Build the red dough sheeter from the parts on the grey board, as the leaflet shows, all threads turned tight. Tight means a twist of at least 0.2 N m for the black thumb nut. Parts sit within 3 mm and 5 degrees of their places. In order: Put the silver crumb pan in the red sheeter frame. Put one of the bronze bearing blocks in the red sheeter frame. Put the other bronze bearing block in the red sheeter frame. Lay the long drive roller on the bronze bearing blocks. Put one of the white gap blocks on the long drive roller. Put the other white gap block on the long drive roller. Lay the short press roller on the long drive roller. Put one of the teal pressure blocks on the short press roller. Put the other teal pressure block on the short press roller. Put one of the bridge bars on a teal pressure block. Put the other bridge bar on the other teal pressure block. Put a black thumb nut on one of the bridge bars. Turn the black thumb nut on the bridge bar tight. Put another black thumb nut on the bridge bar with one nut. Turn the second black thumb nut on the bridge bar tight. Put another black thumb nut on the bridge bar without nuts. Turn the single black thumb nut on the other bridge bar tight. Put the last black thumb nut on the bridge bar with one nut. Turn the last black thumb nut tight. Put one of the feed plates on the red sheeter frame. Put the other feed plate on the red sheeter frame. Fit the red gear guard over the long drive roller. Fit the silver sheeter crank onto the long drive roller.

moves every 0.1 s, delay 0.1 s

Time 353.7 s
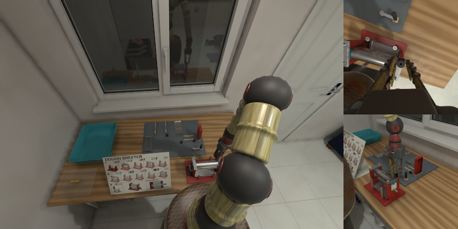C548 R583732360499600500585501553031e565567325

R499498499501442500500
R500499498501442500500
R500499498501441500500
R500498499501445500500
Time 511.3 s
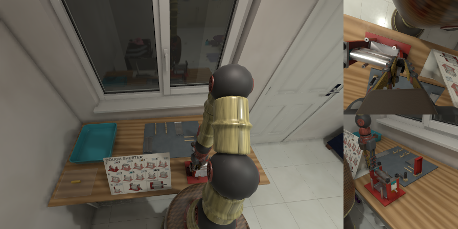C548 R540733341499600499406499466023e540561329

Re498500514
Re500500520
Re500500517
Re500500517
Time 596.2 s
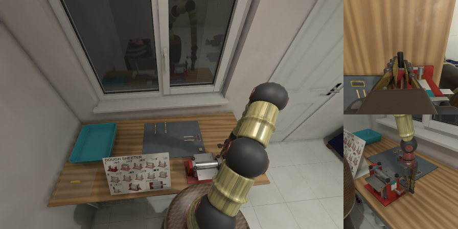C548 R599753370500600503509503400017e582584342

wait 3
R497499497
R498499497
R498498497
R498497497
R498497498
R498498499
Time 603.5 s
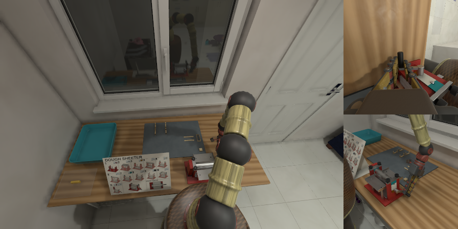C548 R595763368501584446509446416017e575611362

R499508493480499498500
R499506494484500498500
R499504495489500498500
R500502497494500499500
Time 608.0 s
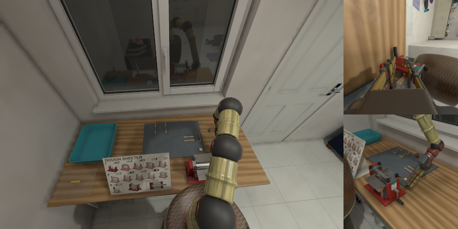C548 R595748375504560420507420440033e570624369

hold
hold
hold
hold
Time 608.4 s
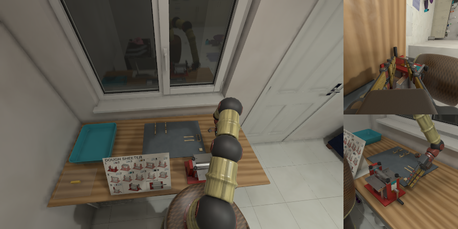C548 R595748375504560420507420440033e570624369

done
